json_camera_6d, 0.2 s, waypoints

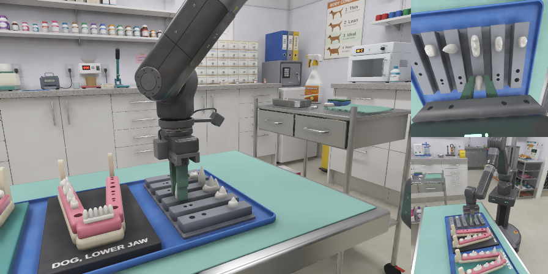R -54 112 565, 2 98 21, 45 17 -88, 23. Base. Camera 269, -2 -98 -21
{"arm": {"position": [-0.054, 0.112, 0.565], "rotation": [0.894, -0.112, 0.434, 0.448, 0.174, -0.877], "gripper": 0.023}, "base": [0.000, 0.000, 0.000]}

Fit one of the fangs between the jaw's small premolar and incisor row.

{"arm": {"position": [-0.054, 0.113, 0.566], "rotation": [0.894, -0.111, 0.435, 0.448, 0.175, -0.877], "gripper": 0.000}, "base": [0.000, 0.000, 0.000]}
